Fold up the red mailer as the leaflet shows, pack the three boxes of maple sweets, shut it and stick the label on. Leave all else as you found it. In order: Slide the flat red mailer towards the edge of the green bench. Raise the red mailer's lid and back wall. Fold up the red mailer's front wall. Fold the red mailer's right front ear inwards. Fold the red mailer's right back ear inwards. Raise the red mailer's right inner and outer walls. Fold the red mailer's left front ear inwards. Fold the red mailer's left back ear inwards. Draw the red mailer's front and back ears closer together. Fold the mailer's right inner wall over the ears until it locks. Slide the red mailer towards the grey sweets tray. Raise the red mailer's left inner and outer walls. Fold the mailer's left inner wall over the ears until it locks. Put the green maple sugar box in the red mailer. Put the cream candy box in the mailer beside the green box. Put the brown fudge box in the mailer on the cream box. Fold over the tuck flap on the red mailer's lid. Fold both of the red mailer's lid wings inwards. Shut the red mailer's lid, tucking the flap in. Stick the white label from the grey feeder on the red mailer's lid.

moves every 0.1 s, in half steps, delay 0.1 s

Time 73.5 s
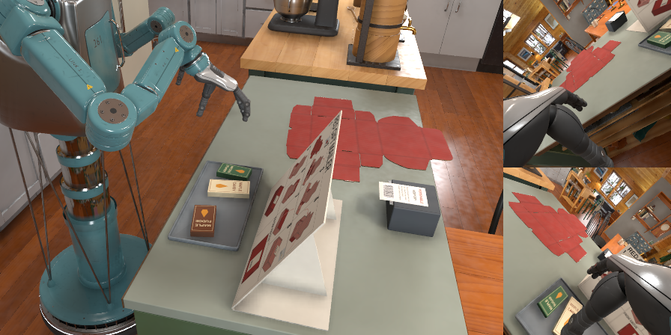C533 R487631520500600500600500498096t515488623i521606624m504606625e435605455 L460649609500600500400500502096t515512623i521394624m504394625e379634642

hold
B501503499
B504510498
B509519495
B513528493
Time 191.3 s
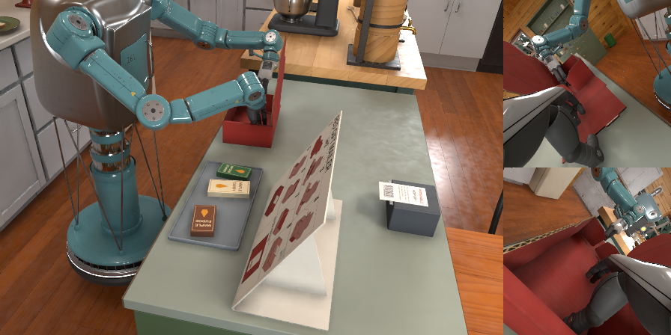C533 R514676583519598498515499599081t519497624i521594625m504592625e439641537 L517681654498599487515513598028t516483607i516423607m506456574e460640707

Rt499508501 L501470487
Rt498510501i502496501 L500464485
Rt498511501i502495501 L500464480t501498499
Rt497512501 L498466475t500497498
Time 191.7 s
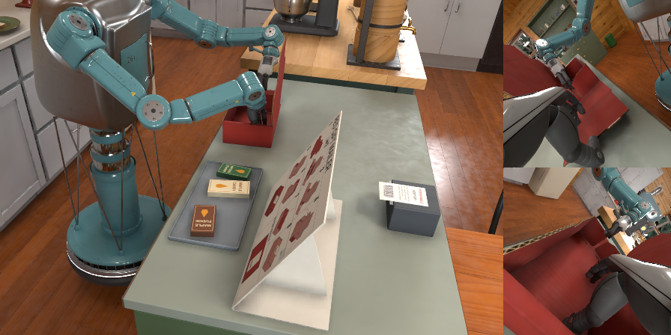C533 R514676583518598498516499599081t518497624i521594625m504592625e439641536 L517674653498599487515513598031t516485608i516423607m506456574e461639708

Rt497512501i502494501 L497470471t500496498
Rt496513501i502493501 L496472468
Rt496514501 L496476464t500496498
Rt496515501i502493501 L496482464
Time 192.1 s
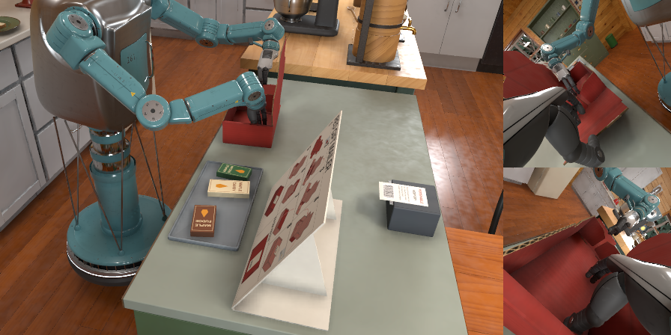C533 R514676583518598498516499599080t517498624i521594625m504592625e439641536 L517667649498599487515513598029t517484607i516423607m506456574e463638707

Ri502492501 L498494473t499497499
Rt498514501 L500504485
hold
Lt499500500
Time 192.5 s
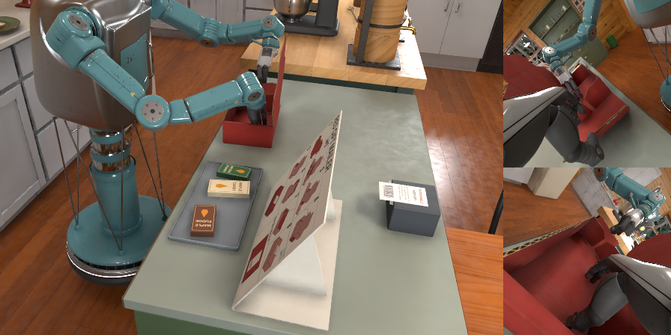C533 R514676583519598499516498599074t513503624i521592625m504592625e439641536 L516664645498599487515513598026t517481606i516423607m506456574e464637705

Rt501510500
Rt502508500 L502514505t499501500
Rt503507500 L506524527
Rt504505500i501496501 L508538543t499501500
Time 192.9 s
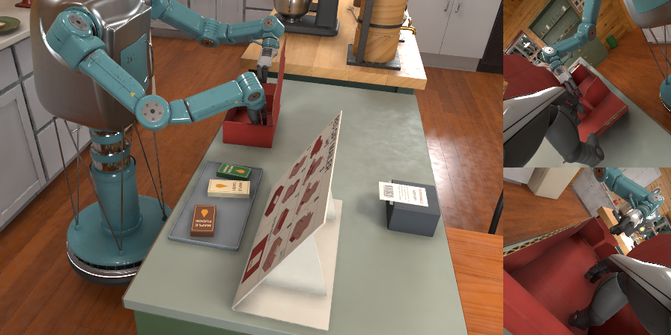C533 R514676583519598499515498599069t512507624i522590625m504592625e439641536 L516665646498599487515513598027t516482606i516423607m506456574e464637705

Rt504503501 L510550548
Rt504501501i501497501 L507554534497500501500
Rt505499501 L502552505495500502500
Rt505498500i500498500 L498534480490500502500t501501500
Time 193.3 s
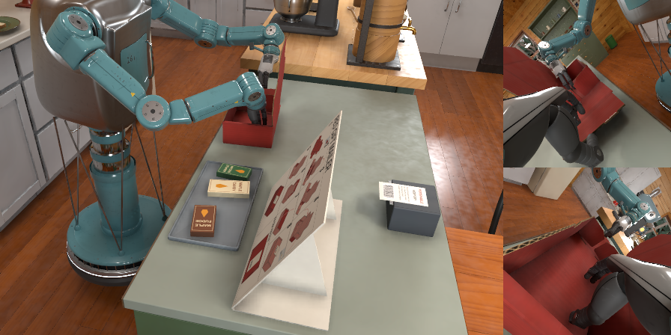C533 R514676583519598499515498599067t513508625i522590626m504592625e439641536 L517675654497599485515515598027t516482606i516423607m506456574e461639708

Rt506497500i500499500 L498502464486500503500
Rt506496500 L498470460487500501500
Rt507495500i501500500 L498448460
Rt507494500i500501500 L496440457
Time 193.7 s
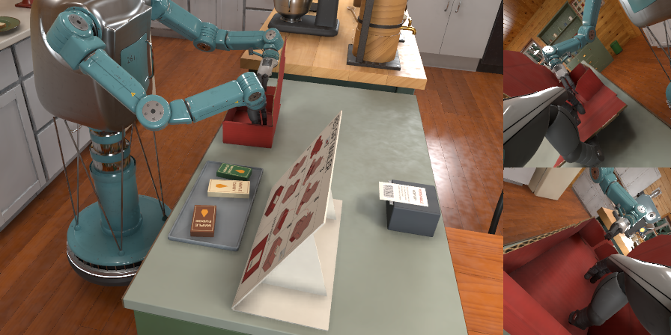C533 R514676583519598499515498599068t513507624i522589626m504592625e439641536 L516674647496597476515524596028t516483606i516423607m506456574e460641705

Rt507493500 L495442450
Rt508492500i500502500 L493448445t499500500
Rt508491500i500503500 L493452440
Ri500504500 L494456437
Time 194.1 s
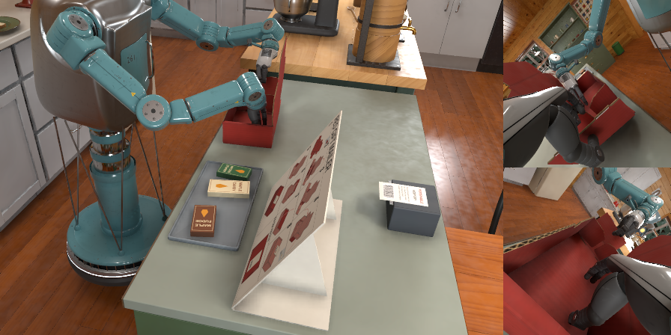C533 R514676583519598499514498599070t514505624i521589626m504592625e439641537 L514660635497597477515524596029t516483607i516423607m506456574e464639701

Rt508491500 L493462434
Rt508492500i500505500 L493470430
Rt507492499i500505499 L492476427t500499500
Ri500506499 L491488429e515494465
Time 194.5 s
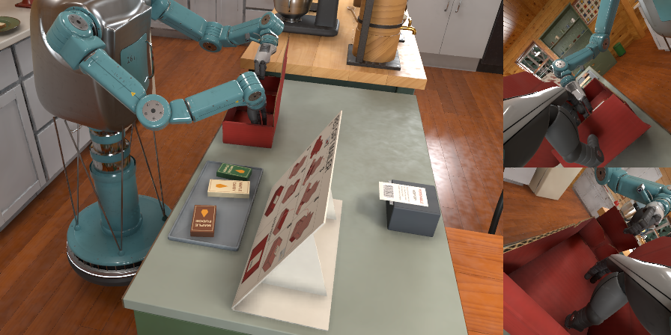C533 R514676583519598499514498599075t517501625i521590626m504592625e439641536 L513653623496597477515524596029t516484607i516423607m506456574e467638695

L493500434
Rt504498500 L495508450
Rt502500501 L499508476
Rt501502501 Lt501500500
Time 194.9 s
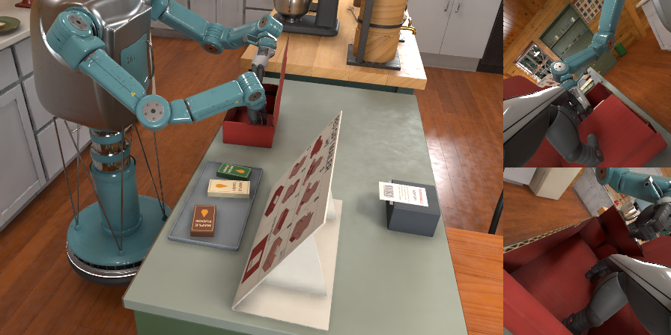C533 R514676583519598499515499599081t519496624i521592625m504592625e439641536 L511652611496597477515524596028t515482607i516423607m506456574e470637688

Rt500503501i501503500
Rt500504500
Rt499505500
Rt499506500
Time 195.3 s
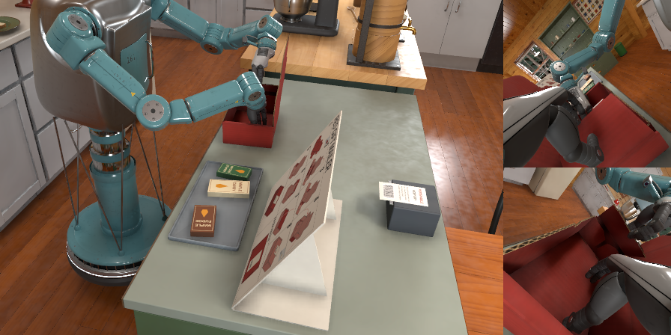C533 R514676583518598498515499599081t518497624i520593625m504592625e439641536 L511653611497597477515524596028t516482607i516423607m506456574e470637688

Rt498507501i502502500 Lt501501500
Rt498507501i502501500
Rt497508501
Rt497509501i502500500 L503502503
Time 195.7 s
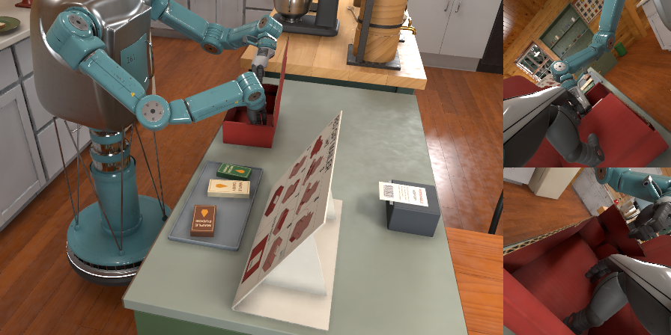C533 R514676583518598498516499599080t518497624i521594625m504592625e439641536 L511653611497597476515524596028t517483607i516423607m506456574e470637688

Rt496510501 L506494522
Rt496511501 L511484546
Ri502499501 L514476565t499500500
Rt495512501 L514474573
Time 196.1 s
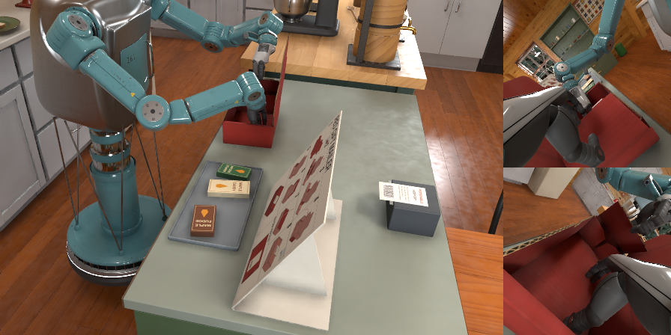C533 R514676583518598498516499599080t518498624i521594625m504592625e439641536 L512650617497597476515524596028t517483607i516423607m506456574e470636691

Rt495513501i502498501 L514470580m500500501
L515466582499500502500
Rt497511500i502498500 L515470576
Rt498510500 L513476562
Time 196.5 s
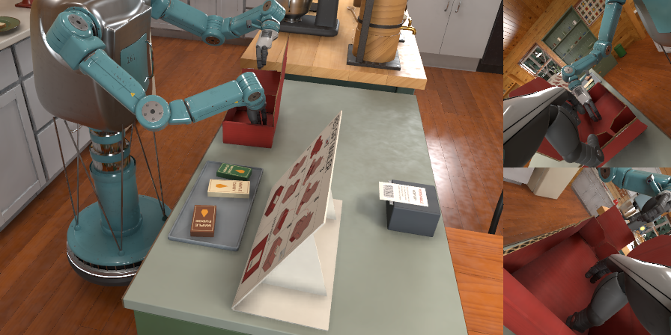C533 R514676583519598499516498599075t513502624i521593626m504592625e439641536 L515642636496597476515524596028t516483607i516423607m506456575e469632702

Ri502498500 L509488534
Rt501508500i502497500 L504496510
Rt502506501
Rt503504501 L503502499
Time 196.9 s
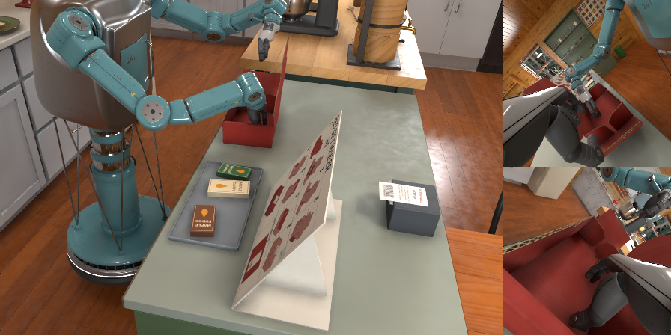C533 R514676583519598499516498599070t511507624i522593625m504592625e439641536 L515640641496597476515524596028t516483607i516423607m506456575e469631704

Rt504502501i501497501
Rt505501501
Rt506500501
hold
Rt507499500 L503504497
Rt508498500i500498500
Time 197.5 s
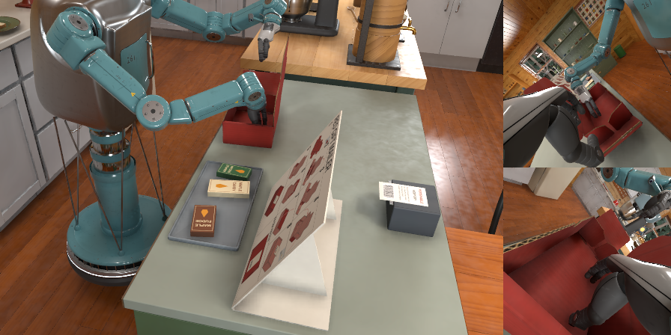C533 R514676583519598499515498599070t511506625i522592626m504592625e439641536 L515641641496597476515524596028t516483607i516423607m506456575e469631704

Rt508497500 L503502499
Rt509497500
Rt510496500
Lt500500501i499499502
Rt511495501 Lt501504508i499493510m500499511
Ri500499501 Lt503513515i501482517m499490531
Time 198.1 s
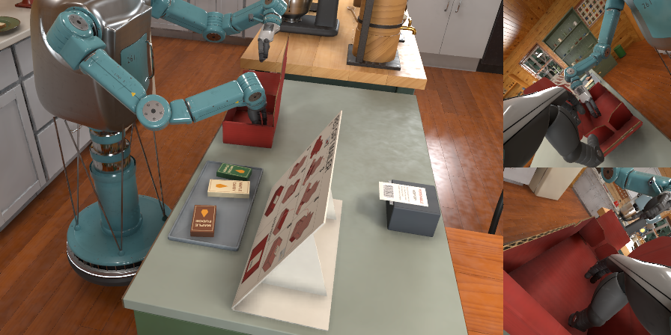C533 R514676583519598499514498599071t512505624i521591625m504592625e439641537 L515641641496597476515524596029t516483607i516422609m506457575e469631704

Rt512494501 Lt498523515i504477514m498461546
Rt512494500 Lt498523509m498441538
Rt511494499i500501500 Lt499515502m499448518
Rt510495499 Lt500506499i503495499m500474502
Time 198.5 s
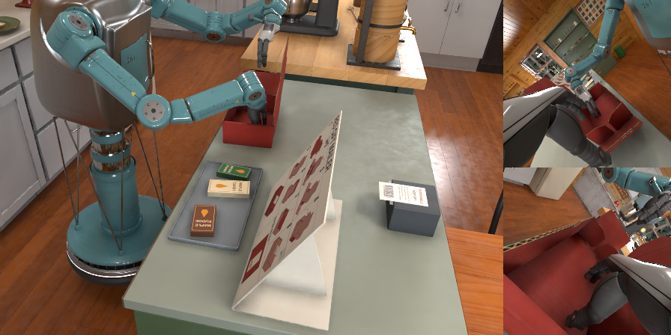C533 R514676583519598499514498599074t515502625i521591626m504592625e439641537 L515641641496597476515524596087t515507624i519398625m504412625e469631704

Rt509496499 Lt500503499m500490499
hold
Rt506498500 Li500499500
Rt504500500i500501499
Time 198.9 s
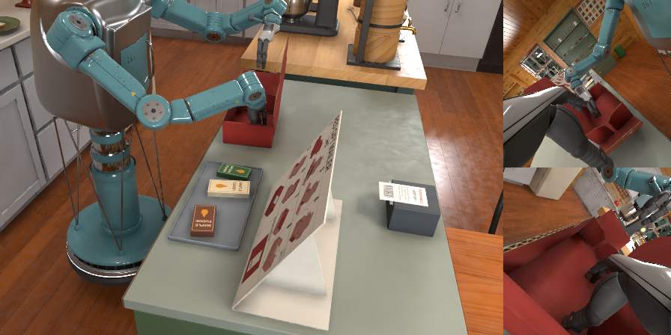C533 R514676583519598499514498599078t520498624i521591626m504592625e439641537 L515641641496597476515524596096t515511623i521394624m504394625e469631704

Rt502501500
Rt501503501
Rt500504501
Rt499505501
Rt499505501i501500501 L505504504499500497500t500492501i500503501m500503500
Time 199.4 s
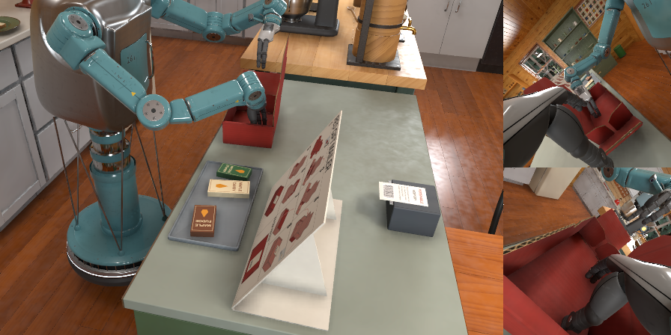C533 R514676583518598498515499599079t520497624i520592625m504592625e439641537 L515641641496597476515524596096t515512623i521394624m504394625e469631704

Rt498506501 L508516527496496490500t500490501i500508501m500509500
Rt497507501 L511528555492492479500t500491501i500511501m500513500
Rt496507500 L515540578487488469500t499493500i500506500m500505500
Ri502499500 L517548588483488462500i500505500m500505500
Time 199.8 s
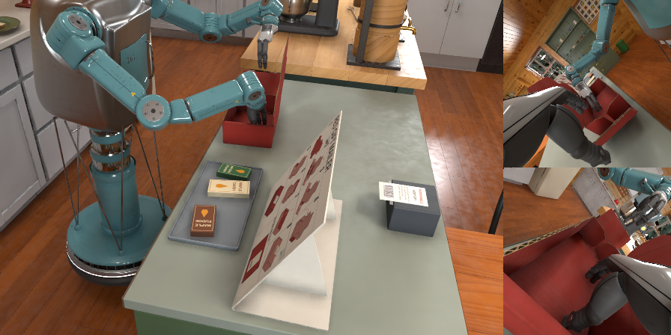C533 R514676583518598498516499599079t519498624i520593625m504592625e439641536 L517644648508596472514527595083t516502624i521404625m504404625e464633709

Rt495508500 L516554585483488462500t500495500i500502500m500502500
Rt494509501 L513558571484488467500t500490501i500507501m500505500
L507562525482492481500t500500501i500502500m500502500
Rt493510501i502498501 L501562477480496496500
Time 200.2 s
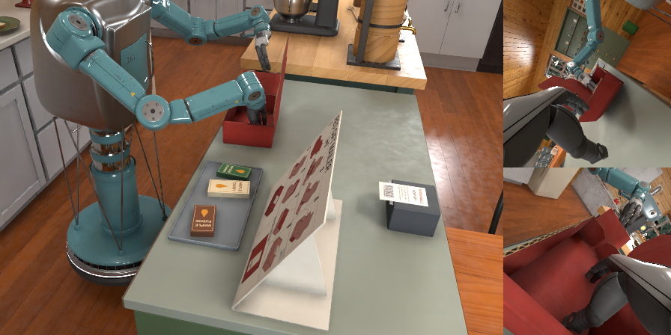C533 R513676583518598498516499599079t519498624i520593625m504592625e439641536 L521655664534586462514536592071t515494625i521409626m504408625e448641721

L497544446466498503500
Rt495509501i502498501 L495522439452500506500
L494506437447500508500
Ri502497500 L495500435449500509500
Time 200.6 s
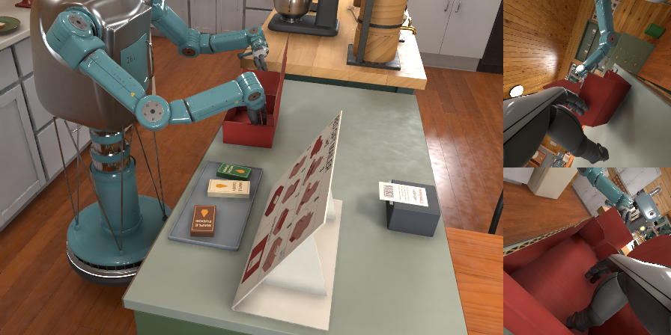C533 R514676583519598499516498599075t513503625i521593626m504592625e439641536 L519662652532573439512561579075t515498625i521408625m504408625e443651714

Rt500506500 L495500435454500506500
L496502438461500505500
Rt503504500 L498502438472500505500
Rt504502500 L496502438483500504500
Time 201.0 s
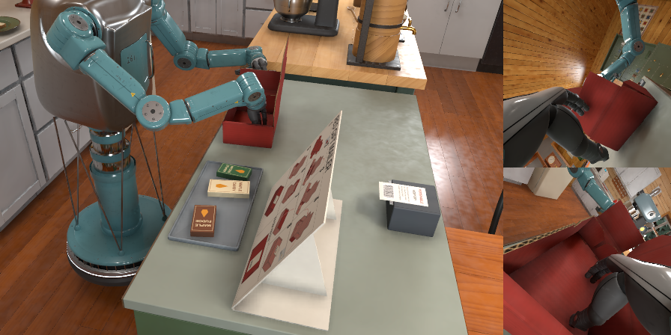C533 R514676583519598499515498599071t510506624i521592625m504592625e439641536 L518661638529551419508583556075t515498625i521408625m504408625e440660701

Rt505501500 L496494438497500501500
Rt506500500 L495486439512500498500e503500493
Rt507500501 L494482439528500497500e513490510
Rt508499501 L492488438542500494500e524480519
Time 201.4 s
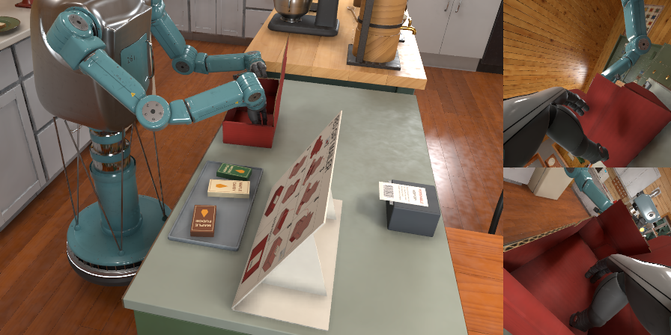C533 R514676583519598500515498599071t511506624i522592625m504592625e439641536 L516659626529553420508582557075t515498625i521408625m504408625e440662695

Rt508498501 L495498441551502493500i501499500e537474520
Rt509498501 L496508453551500493500
Rt510497501i500498501 L498508473532500496500
Rt511497500 L499504491512500498500
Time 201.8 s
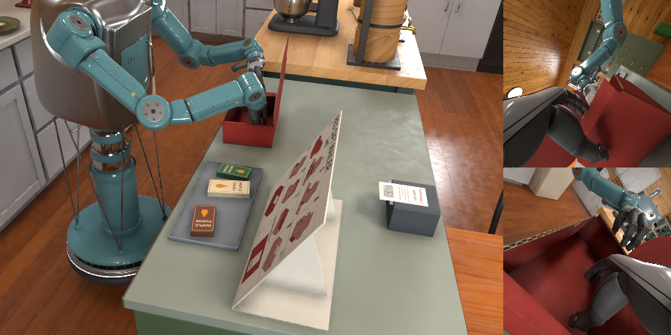C533 R514676583519598499515498599071t511505625i522591625m504592625e439641536 L515659615533575443512557581075t515498625i521407625m504408625e448656698

Rt511496500
Rt511496500i500499500
Rt511496500
L503504497505500498500t500498499i500506500m500506500
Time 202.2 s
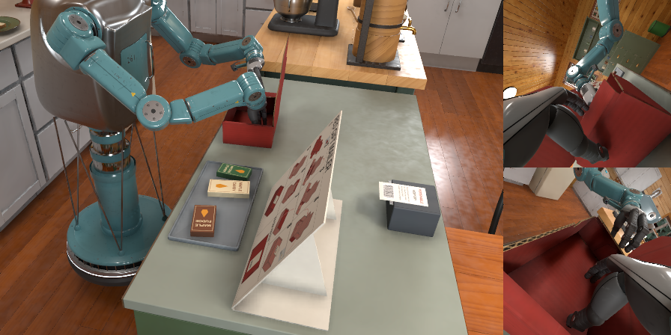C533 R514676583519598499514498599074t515503624i521591626m504592625e439641536 L514659615533575443512556582076t515498625i521407625m504408625e448656699

L502508494512498497500t500492499i500512500m500511500
Ri500500501 L502510494518498494500t500490499i500501500m500512500
Rt506499500i501500500 L503510499519498495500t500501500i500498500m500511500
Rt504500500i501500500 L502510501519500497500t502486500i499511500m500501499
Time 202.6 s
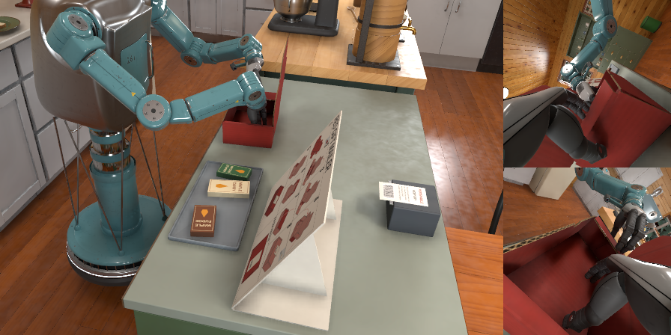C533 R514676583519598499515499599077t520499624i521591626m504592625e439641536 L514660615536580452513547587064t514493624i521409625m504420625e450655699

Rt502501500 L502510501520500500500t501483500i499515500m500501499
Rt501502501 L504512502520500500500t501480498i500516499m500503499
Rt500503501 L503510499519500497500i500512499m500505500
Rt499504501 L510514498521500496500t501492499i500506500m500505500
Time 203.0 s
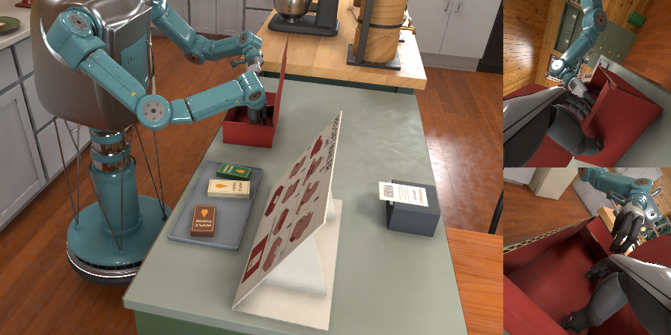C533 R514676583518598498515499599078t520498624i521591625m504592625e439641536 L515662616538585464513534593045t515482624i521423625m504423624e453652700

Rt498504501 L521520496524500495500i500503500
Rt497505500i501500500 L526526496524500495500t501493499i500504500m500504500
Rt497505500 L517528496521500496500t500493499i500505499m500504500
Rt496506500 L507526499519500497500i500505499
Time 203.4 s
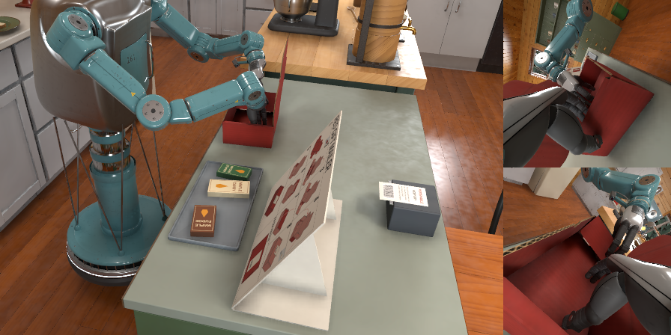C533 R514676583518598498516499599078t519499624i521592625m504592625e439641536 L518666616541588476514519597038t516479623i521425625m504427624e456650698

Rt496506501 L503526499516500498500t500493499i500506499m500503500
Rt495506501 L503526497516500498500t501492499i500505500m500503500
Rt495507501 L503524497516500498500t501494500m500503500
Rt494507500 L503522499513500499500t501497500i501501500
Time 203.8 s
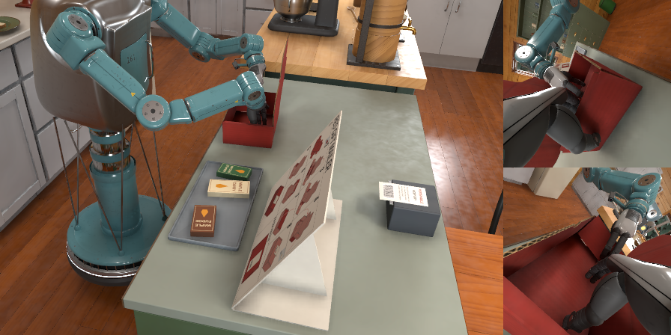C533 R513676583518598498516499599078t518499624i520592625m504592625e439641536 L518671617543590488514507599029t515475623i520431624m504431624e458649696

Rt494508500 L503520499511500500500t500499500i501500500
Rt493508500 L502516501507500499500t500501500i500499500m500499500
Rt493508501i502498501 Lm500499501
Rt492509501 L504508502502500501500t501501501i500499501
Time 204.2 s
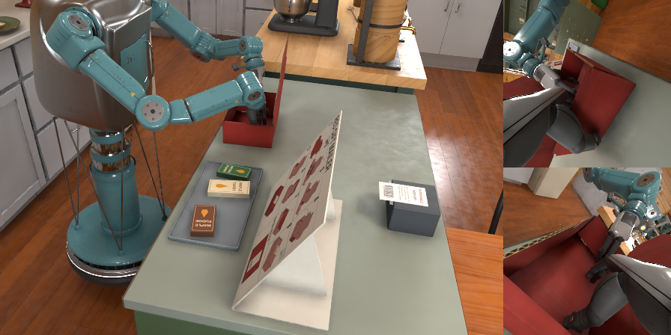C533 R513676583518598498516499599077t516500624i520593625m504592625e439641536 L518673617544590493514500599031t515476624i521429625m504431624e459648695

hold
Ri503498500 Lt500501500
Rt497507500 Lt500498499i500503499
L504502502498500499500t501485496i500511497m500505498
L505502504499500497500t502479494i500516496m500508497
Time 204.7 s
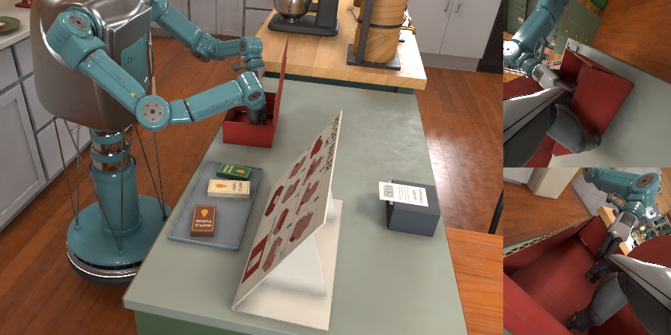C533 R514676583519598498516499599075t513502625i521593625m504592625e439641536 L518674617544590494515500599032t515476624i521428625m504430625e459648695

Rt498507500i502497500 L504502506t502479494i499516496m500509497
Lt502481494i499515496m500508498
Rt500505500i501497501 L502500501t502481494i499515496m501508498
L502500501t502480494i500515496m501508498
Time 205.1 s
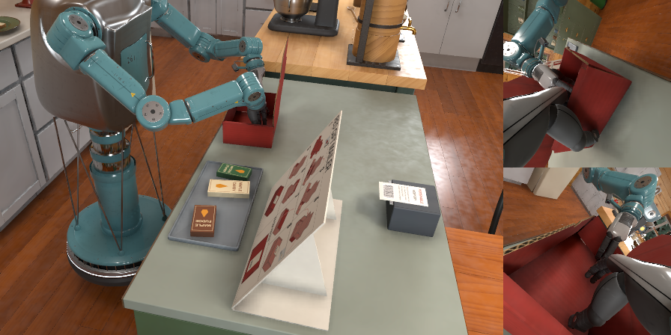C533 R514676583519598499516498599073t511504624i522592625m504592625e439641536 L519674618545589493514500599019t516469622i521434624m504436624e458649696

Rt503503501 L503500503t502479493i500515496
Rt504502501 L503500503t502477492i499516495m500509497
Rt504501501 L501502503t502477491i499517494m500510497
Rt505500500i500498500 L501502503t502477491i499518494m500511497
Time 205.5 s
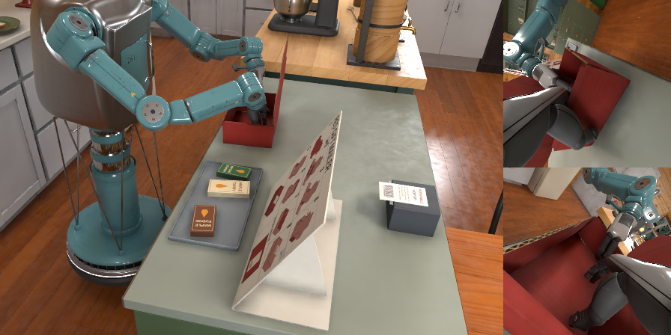C533 R514676583519598499515498599071t511505624i522592626m504592625e439641536 L519674619545589493514500599013t515466622i521437624m505438624e458648696

Rt506500500 L503502503t503476490i499518493m500511496
Rt507499500 Lt503475489i499518493m500511495
Rt507499501 L502502501t503479492i499516494m500510496
Rt508498501i500498501 L502504501t503478491i500517494m500511496
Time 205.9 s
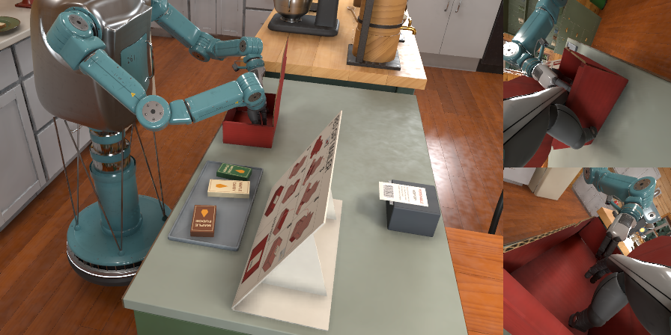C533 R514676583519598500515498599072t511505624i522592625m504592625e439641536 L519674620545589493515500599009t515463622i521439624m504440625e458649697

Rt509498501 Lt503480492i500515494m501510496
Rt509497501i499499501 Li499515494
Rt510497500i499499500 L503504499
Rt511496500
hold
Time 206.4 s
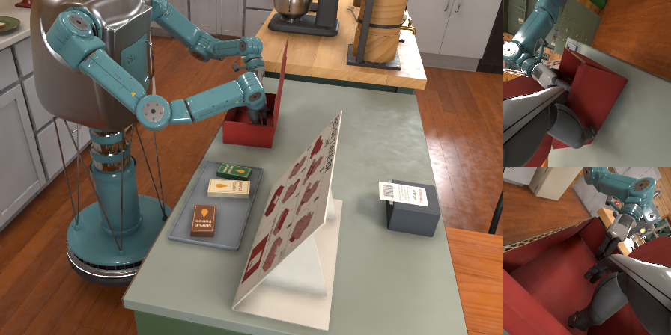C533 R514676583519598500514498599072t512504624i521591626m504592625e439641536 L519675620545589493515500599007t515463622i520440624m505440625e458649697

Rt512495500i499500500 Lt504477490i500517493m500511495
Rt512495500 Lt505474488i500519492m500512494
Rt511496500 Lt504481492i499514494m500510495
Rt510497500i499501500 Lt504478490i498515493m500510495
Lt505475488i498517492m500511494
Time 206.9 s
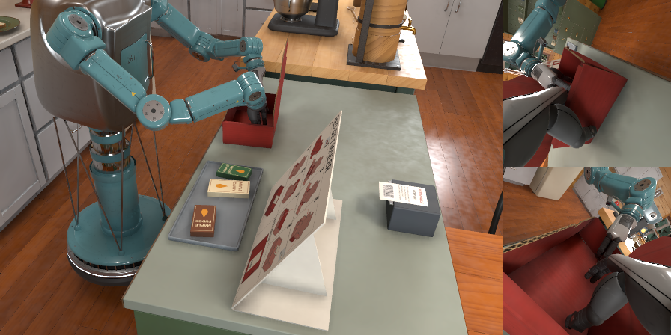C533 R514676583519598499514498599075t516501624i521591626m504592625e439641537 L519675620545589493514500599005t515461622i522442624m505441624e458649697

Lt506472486i499520491m500512494
Rt506500500
Rt504501500i500501500 Lt506471485i498522490m500515493
Rt502503500
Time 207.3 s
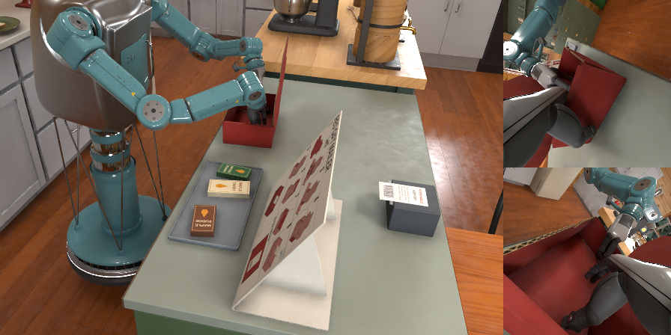C533 R514676583519598499514499599079t520498624i521591626m504592625e439641536 L519675620545589494514500599003t515461621i521443624m505442624e458649697

Rt500504500
Rt499505501i500501500
Rt498505501 L502504496499500497500t506472486i498518491m500512493
Rt498506501 L500504496498500490500t505477490i498515493m500510494
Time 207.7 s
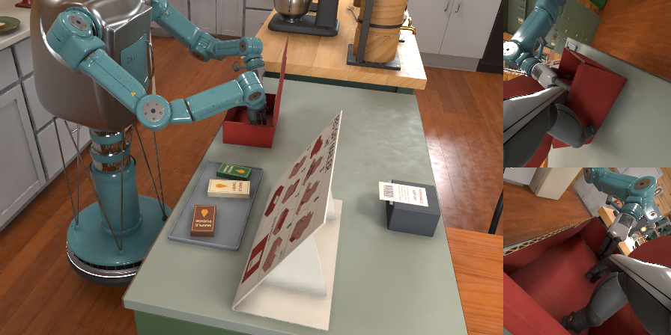C533 R513676583518598498515499599079t520498624i521592625m504592625e439641536 L519675620545589493514500599003t515461622i522443624m504443625e458649697

Rt497506501i501501500 L500504496495500481500t505481493i498512495m500509496
Rt496507501 L502506496495500476500t505483494i499510496m501508496
Rt496508501 L502506496493500475500t505485495i500509497m501507497
Rt495508501 L503506497491500475500t504486495i500508497
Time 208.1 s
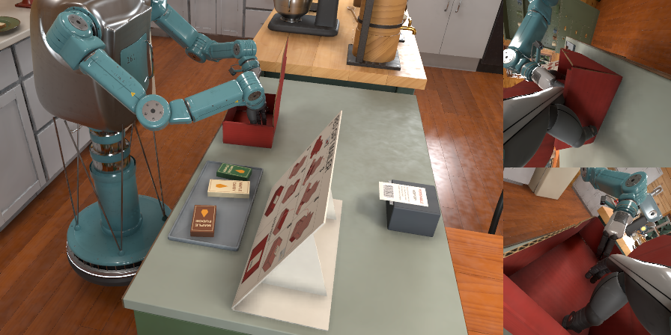C533 R513676583518598498515499599078t519498624i520592625m504592625e439641536 L519675620557582491514501599004t515462623i521444624m504443625e454651699

Rt494509501 L503508497491500475500t503487495i499507497m500506497
Rt494509500 L503510499493500475500i499505498
Rt493509500i502499500 L503512499494500473500t500486496m500504498
Rt493510500 L502514501493500471500t498485495i500503499
